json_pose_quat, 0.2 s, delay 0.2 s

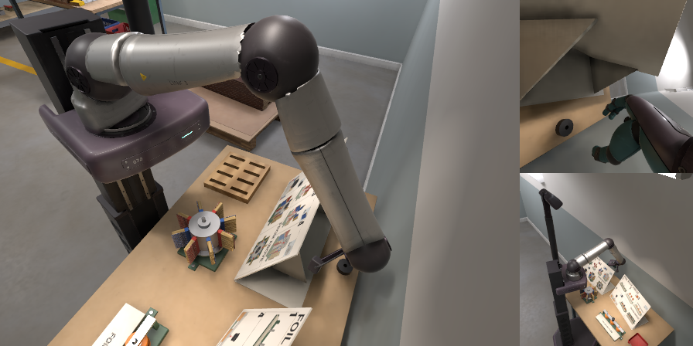R 534 279 993, 28 40 -87, -81 58 0, 60, tips 15 10 124, 24 84 126, 6 84 125, -10 40 66, -21 39 60. Base. Camera 604 -186 1625, -46 54 -71, 74 67 3
{"arm": {"position": [0.534, 0.279, 0.993], "rotation": [0.222, -0.443, 0.861, 0.116], "gripper": 0.060, "thumb": [0.015, 0.010, 0.124], "index": [0.024, 0.084, 0.126], "middle": [0.006, 0.084, 0.125], "ring": [-0.010, 0.040, 0.066], "little": [-0.021, 0.039, 0.060]}, "base": [0.000, 0.000, 0.000]}

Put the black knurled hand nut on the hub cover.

{"arm": {"position": [0.530, 0.277, 0.930], "rotation": [0.223, -0.442, 0.861, 0.115], "thumb": [0.015, 0.009, 0.124]}}
